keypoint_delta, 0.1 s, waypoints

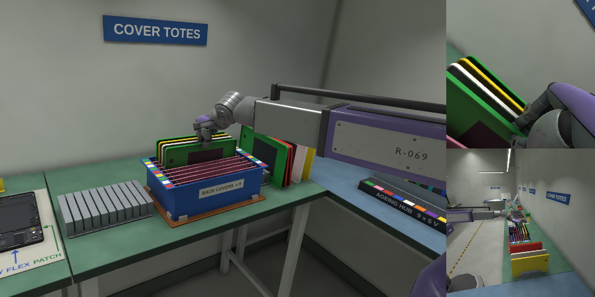R -30 368 914, -3 96 28, -46 -26 85, 0, tips 14 41 121, 24 53 121, 6 54 122, -8 29 65, -17 31 57. Base. Camera 539, 3 38 92, 100 -9 0

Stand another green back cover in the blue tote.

R499500500501500499501500499t500499500i500501500m500501500r500500501l500500501 B500500500
